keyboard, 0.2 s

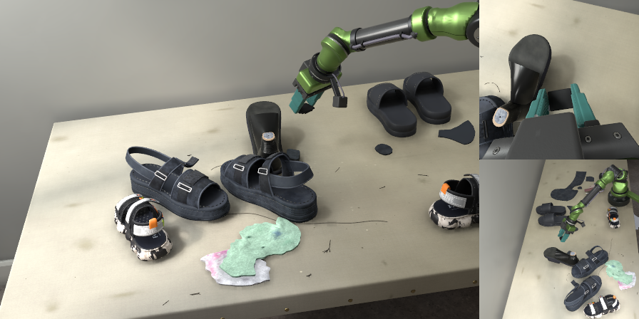R 101 670 1235, -31 84 44, 81 -1 58, 39. Camera 1415, -4 55 83, 100 8 0

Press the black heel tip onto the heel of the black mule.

> a21 r13 s19 q16 x39
